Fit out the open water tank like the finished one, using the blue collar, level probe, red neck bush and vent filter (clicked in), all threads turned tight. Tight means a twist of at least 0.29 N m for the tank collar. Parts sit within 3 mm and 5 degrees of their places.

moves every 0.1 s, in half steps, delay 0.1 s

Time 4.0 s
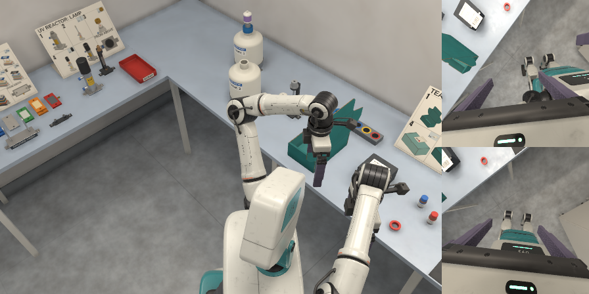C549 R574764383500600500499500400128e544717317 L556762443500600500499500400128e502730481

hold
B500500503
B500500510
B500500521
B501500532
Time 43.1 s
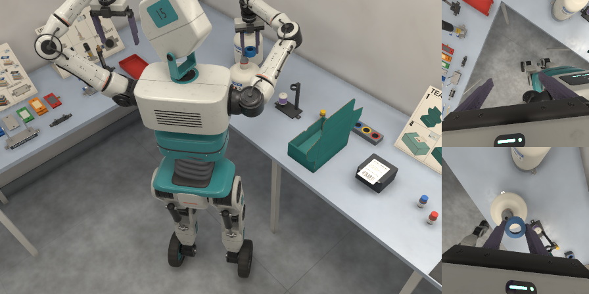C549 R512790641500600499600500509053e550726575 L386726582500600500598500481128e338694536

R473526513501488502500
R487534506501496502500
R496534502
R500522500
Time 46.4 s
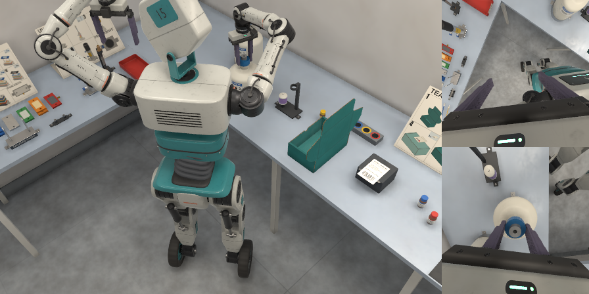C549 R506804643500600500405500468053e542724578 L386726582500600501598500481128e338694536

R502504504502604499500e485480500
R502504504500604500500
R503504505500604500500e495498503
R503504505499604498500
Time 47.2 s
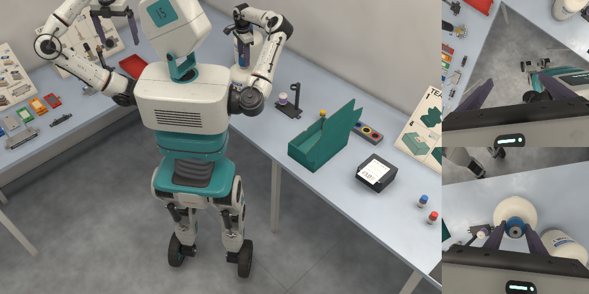C549 R506804643500600500469500595053e540720578 L386726582500600501598500481128e338694536

R504502503500604500500
R504502503500604500500
R504502503499598498500
R504502503499562498500
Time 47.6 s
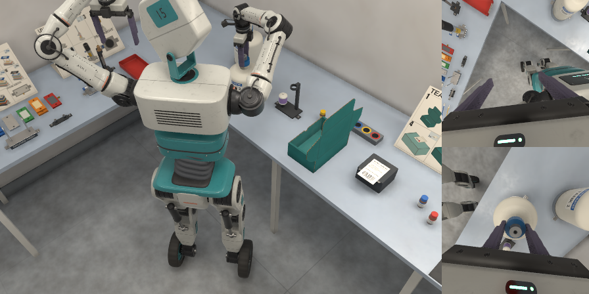C549 R506804643500600500545500589053e539719578 L385726582500600501598500481128e338694536

hold
hold
hold
R504502503499502498514
hold
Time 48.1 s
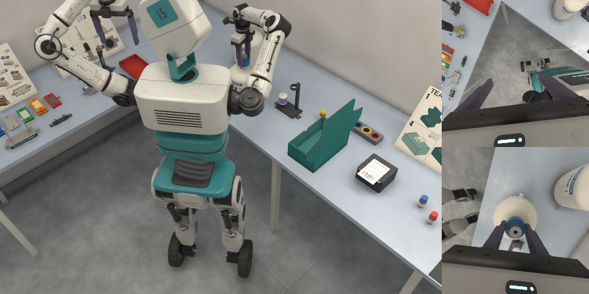C549 R506804643500600500560500580053e538718578 L385726582500600501598500481128e338694536

hold
hold
R497500499500500500500
hold
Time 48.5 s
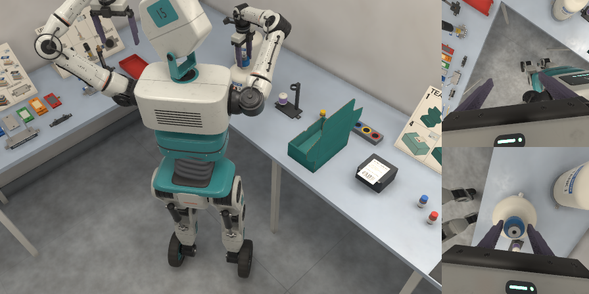C549 R507805643500600500561500580067e538718578 L386726582500600500598500481128e338694536

R500500500500476500500
R503500501500434500500
R500500500500406500500
R500500500500398500500
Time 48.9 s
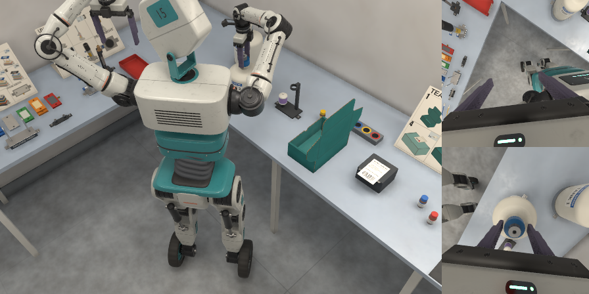C549 R507805643500600500531500595067e539719578 L386726582500600500598500481128e338694536

R500500500500398500500
R500502500500398500500
R500500500500398500500
R500500500500398500500
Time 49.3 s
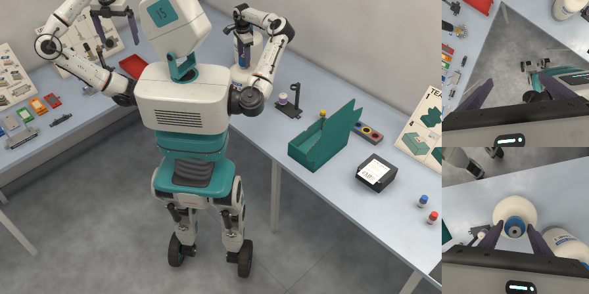C549 R506805643500600500455500589067e542723578 L386726582500600500598500481128e338694536

R500500500500398500500e504508503
R500500500500398500500
R500500500500396500500
R500502500500396500500
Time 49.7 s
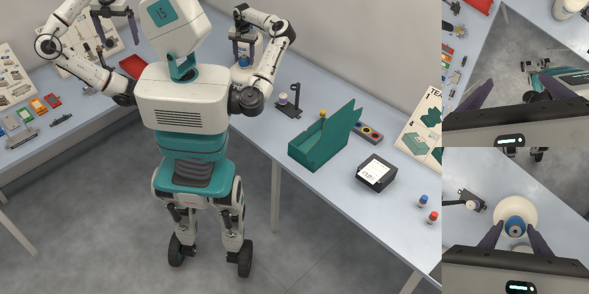C549 R507805643500600500405500531067e543726579 L386726582500600500598500481128e338694536

R500500500500398500500
R500500500500398500500
R500500500500398500500
R500500500500398500500
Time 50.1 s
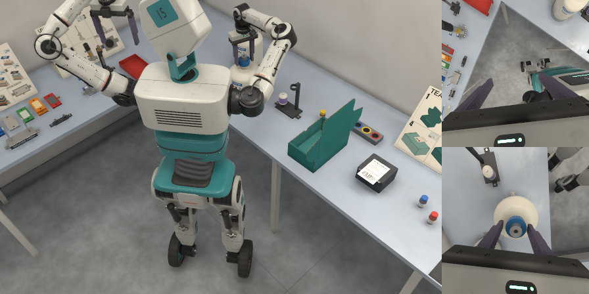C549 R507805643500600500411500454067e545729579 L386726582500600500598500481128e338694536

R500500500500398500500e501506502
R500500500500398500500
R500500500500420500500
R500500500499462498500
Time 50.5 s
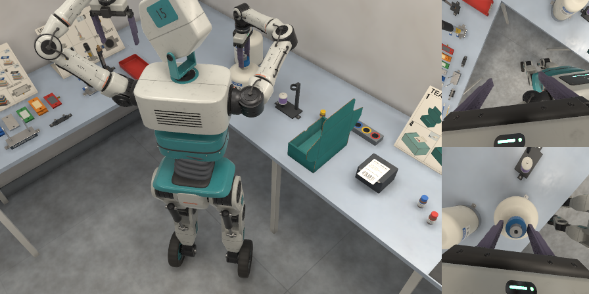C549 R507805643500600501468501405067e546731579 L386726582500600500598500481128e338694536

hold
hold
R500500500500500500460
R500500500501500502460
R500500500501500502460
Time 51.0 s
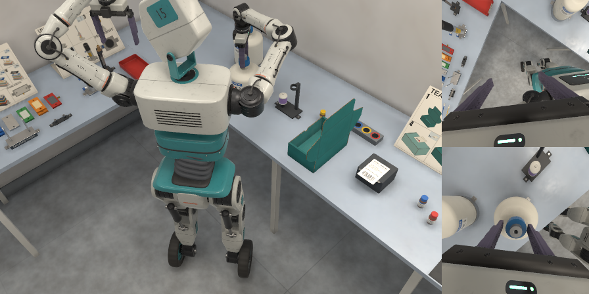C549 R507805643501600500477500403067e546732579 L386726582500600500598500481128e338694536

hold
hold
R502500504500502500460
R502500504500502500490
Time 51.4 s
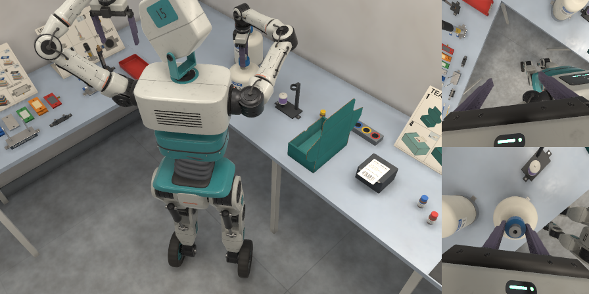C549 R506805643500600500477500403053e546732579 L386726582500600501598500481128e338694536

R502500504500500500490
R502500504500524500490
R502502504500568500500
R502502504500596500500
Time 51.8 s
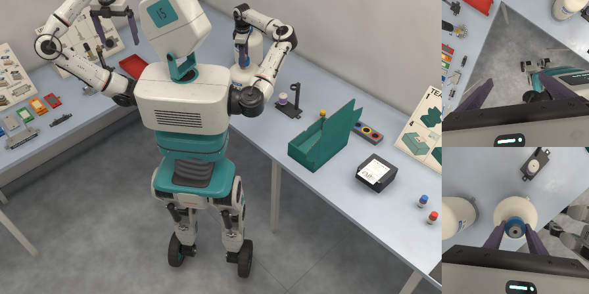C549 R506805643500600500470500405053e546732579 L386726582500600501598500481128e338694536

R502502504500604500500e493484499
R502502504500606500500
R502502504500608500500
R502502504500608500500
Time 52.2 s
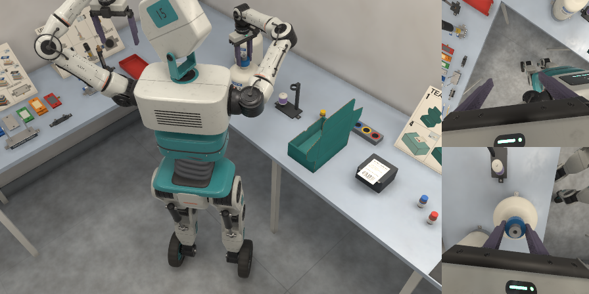C549 R506805643500600500413500451053e545729579 L385726582500600501598500481128e338694536

R502502504500608500500
R502502504500606500500
R502502504500606500500
R502502504500608500500e488480499
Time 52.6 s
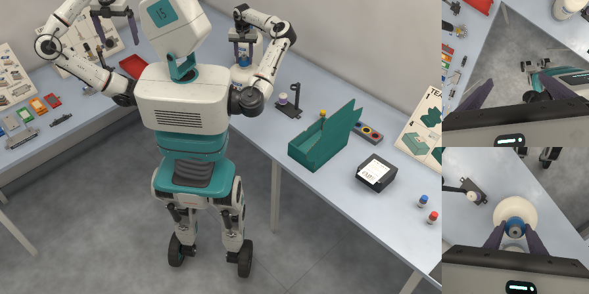C549 R506805643500600500405500530053e544727579 L386726582500600501598500481128e338694536

R502502504500608500500
R502502504500606500500
R502502504500606500500
R502502504500608500500
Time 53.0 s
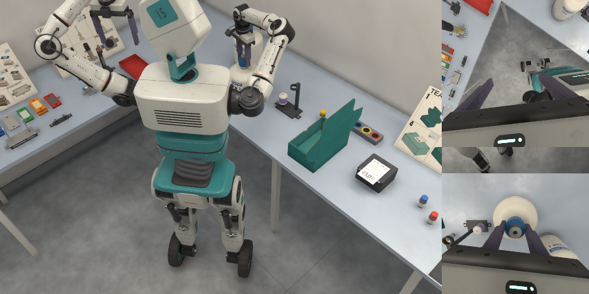C549 R506805643500600500456500590053e542723578 L385726582500600501598500481128e338694536

R502502504500608500500
R502502504500606500500
R502502504499606498500
R502502504500582500500
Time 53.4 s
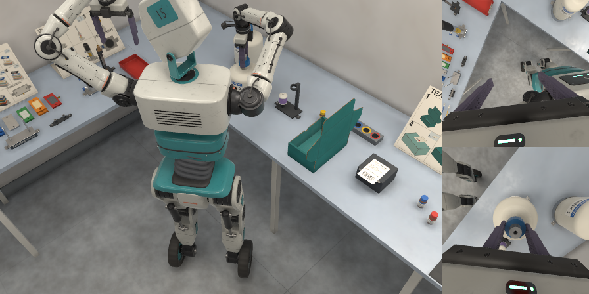C549 R506805643500600500534500594053e540720578 L386726582500600501598500481128e338694536

R502502504500540500500
hold
hold
R502502504500502500514
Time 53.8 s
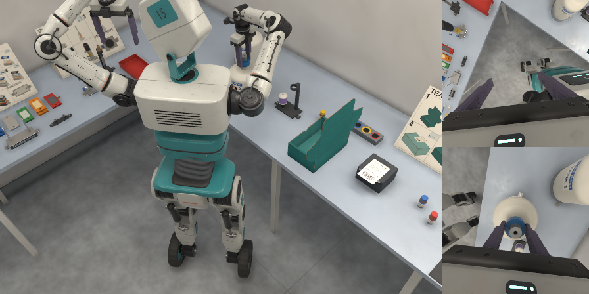C549 R506805643500600500566500575053e539719578 L386726582500600501598500481128e338694536

hold
hold
hold
hold
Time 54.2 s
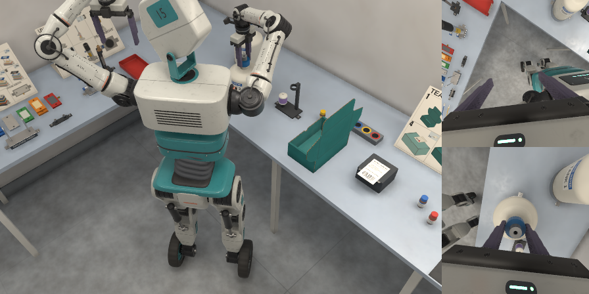C549 R506805643500600500566500575053e538719578 L386726582500600501598500481128e338694536

hold
R499500498500492500500
R499500498500454500500
R500500500500416500500
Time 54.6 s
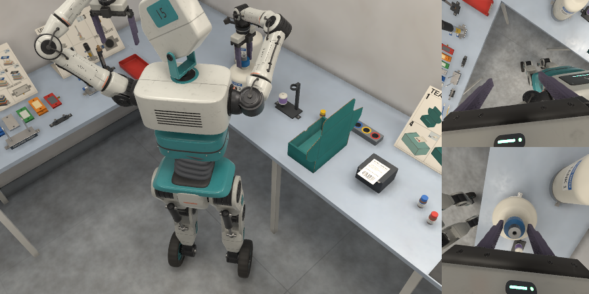C549 R506805643500600500565500576067e539719578 L386726582500600500598500481128e338694536

R503500501500398500500
R501500502500396500500
R500500500500396500500e505510502
R500500500500394500500
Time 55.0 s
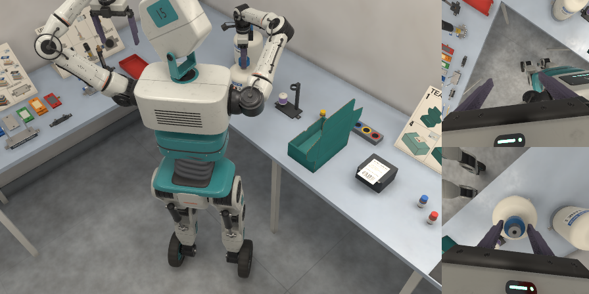C549 R507805643500600500499500600067e541723578 L386726582500600500598500481128e338694536

R500500500500394500500
R500500500500396500500
R500500500500396500500
R500500500500394500500
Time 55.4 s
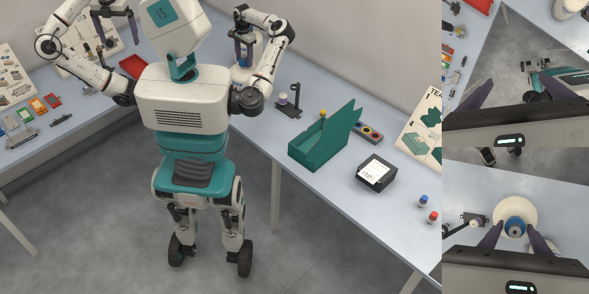C549 R507805643500600500427500568067e543725579 L386726582500600500598500481128e338694536

R500500500500394500500
R500500500500396500500
R500500500500396500500e504506500
R500500500500394500500
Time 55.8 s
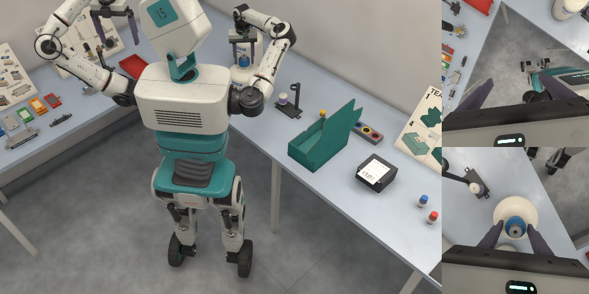C549 R507805643500600500400500494067e544729579 L386726582500600500598500481128e338694536

R500500500500394500500
R500502500500396500500
R500500500500396500500
R500500500498402501500
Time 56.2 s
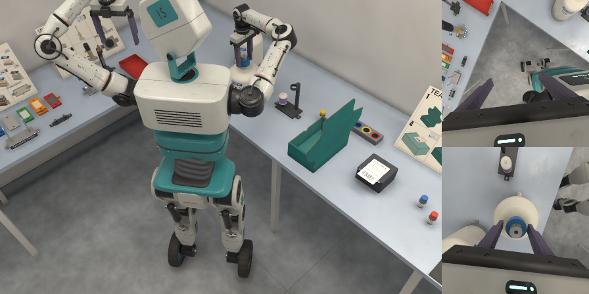C549 R507805643500600500435501424067e545731579 L386726582500600500598500481128e338694536

R500500500498440501500
R500500500500480500500
hold
R500500500500500500460
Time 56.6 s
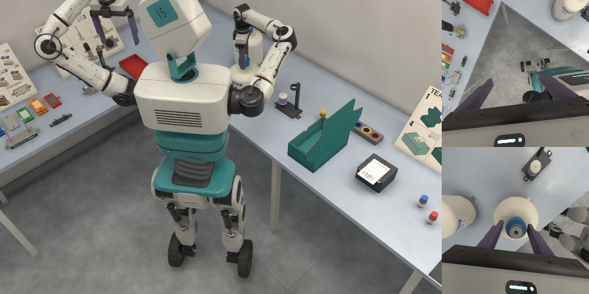C549 R507805643500600500477500403067e546733580 L386726582500600500598500481128e338694536

R500500500500500500460
R500500500500500500460
hold
R502500504502502499460
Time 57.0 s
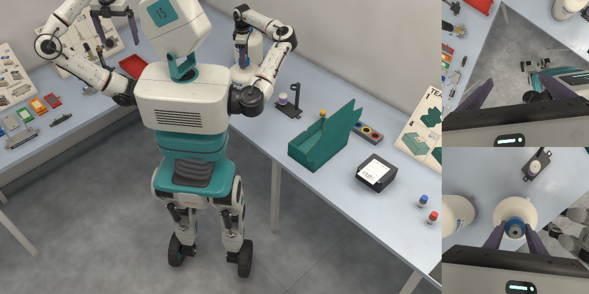C549 R506805643500600499478499403053e546733580 L386726582500600500598500481128e338694536

R502500504502502499490
R502500504502508499490
R502500504502544499490e497490499
R502500504502586499500
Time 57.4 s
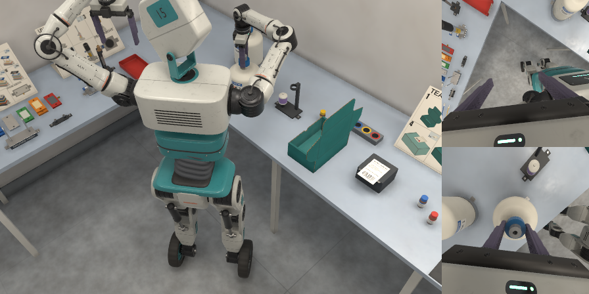C549 R506805643500600499471499404053e546733580 L386726582500600500598500481128e338694536

R502500504502604499500
R502500504502606499500
R502500504502608499500
R502500504501608497500e490482498
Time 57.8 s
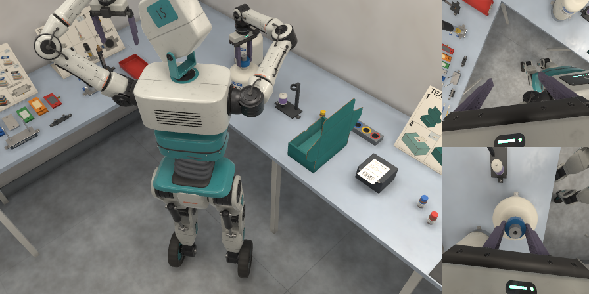C549 R506805643500600500413499451053e545731579 L386726582500600500598500481128e338694536

R502500504501606497500
R502500504501608497500
R502500504501608497500
R502500504501608497500
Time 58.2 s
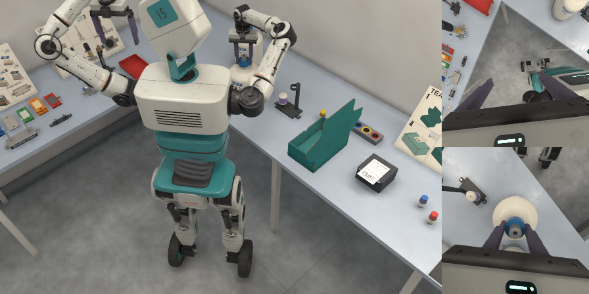C549 R506806643499600500405499530053e544728579 L386726582500600501598500481128e338694536

R502500504499608498500e487480500
R502500504499606498500
R502500504499606498500
R502500504499608498500
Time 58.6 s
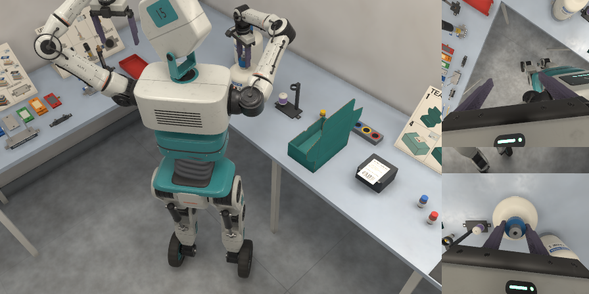C549 R506806643499600500456499590053e543724578 L386726582500600501598500481128e338694536

R502500504499608498500
R502500504499604498500
R502498504499590498500
R502498504497572499500
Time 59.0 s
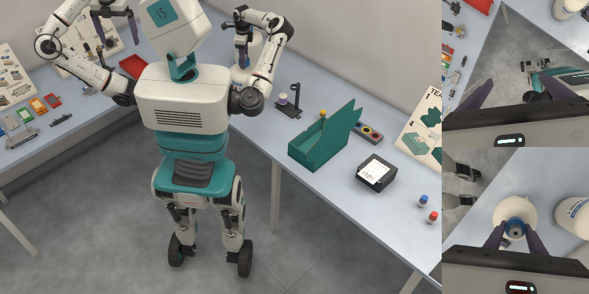C549 R506806643500600501532499595053e541721578 L386726582500600501598500481128e338694536

R502498504498556501500
R502498504500542500500
R502498504500524500500
hold
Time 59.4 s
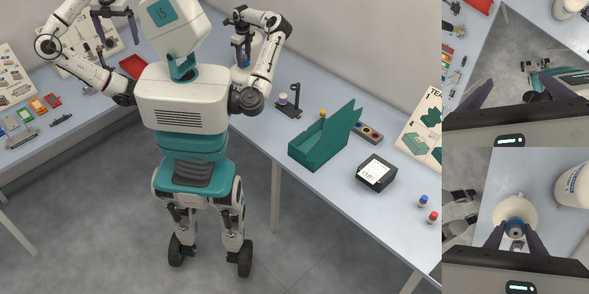C549 R506806643500600500563500578053e539720578 L386726582500600500598500481128e338694536

hold
R502500504500508500513
hold
hold
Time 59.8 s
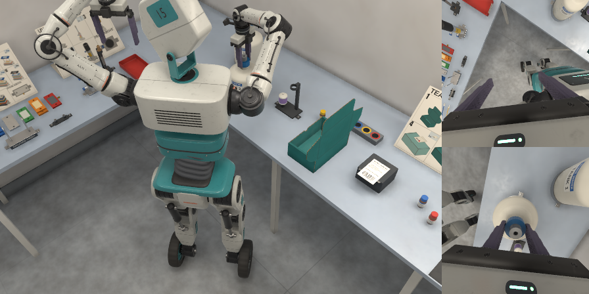C549 R506806643501600500564500577053e539720578 L386726582500600501598500481128e338694536

hold
hold
hold
hold
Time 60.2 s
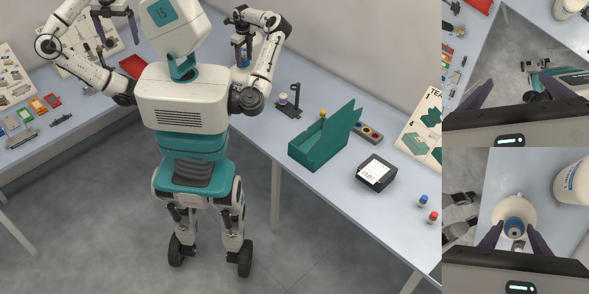C549 R507806644501600500565500576066e539720578 L386726582500600500598500481128e338694536

hold
hold
R500478500
R502452499
R510430493e502468481
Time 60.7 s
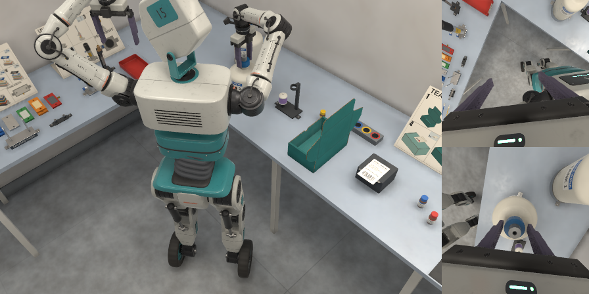C549 R507804643501600500566500575066e539719578 L386726582500600500598500481128e338694536

R525428486500498500500e512464473
R550460475500496500500e535476466
R571502463498496501500e557492460
R574540461498496501500
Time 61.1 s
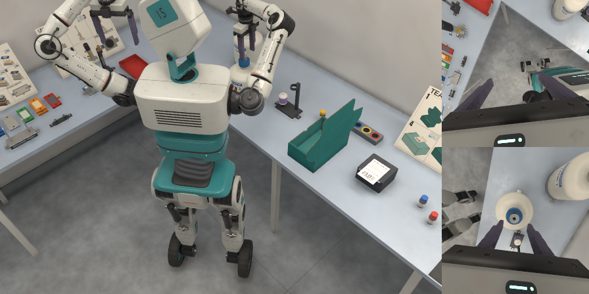C549 R512791640501600501565499576066e542712572 L385726582500600500598500481128e338694536

R568560466500496500500
R562570467500496500500e562538476
R560572468e560546477
R560574468500498500500e557552476
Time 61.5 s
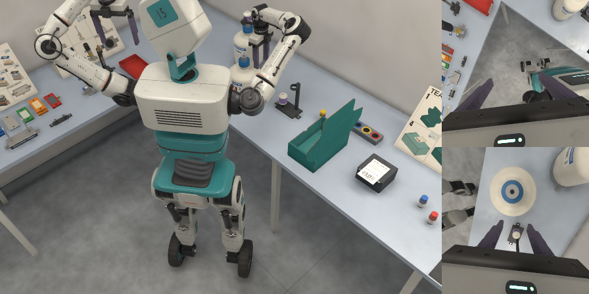C549 R528803632500600500562500578066e556717565 L385726582500600500598500481128e338694536

R561572469499496498500e552552474
R561572469499496498500e548556471
R558570469500496500500e543552469
R553562471e537548470
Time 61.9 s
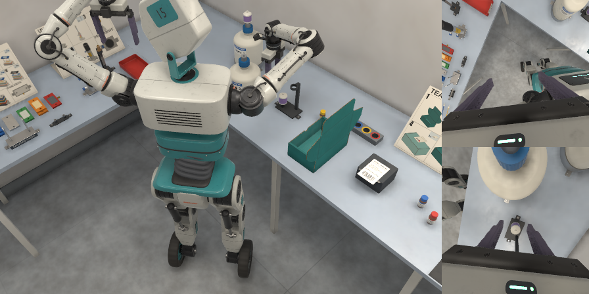C549 R541819625500600500560500580066e568728559 L386726582500600500598500481128e338694536

R544552477500498500500e527540477
R532538483e517524483
R520524491
R509510496
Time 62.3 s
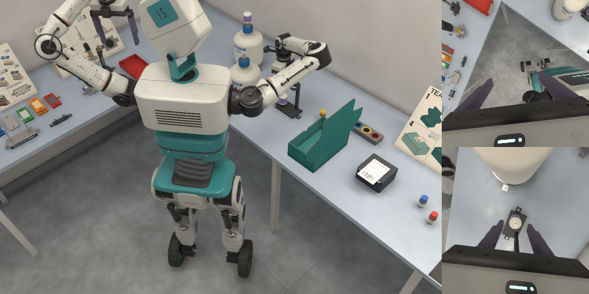C549 R551831620500600500559500581066e574737554 L386726582500600500598500481128e338694536

hold
hold
R500518500
R500538500
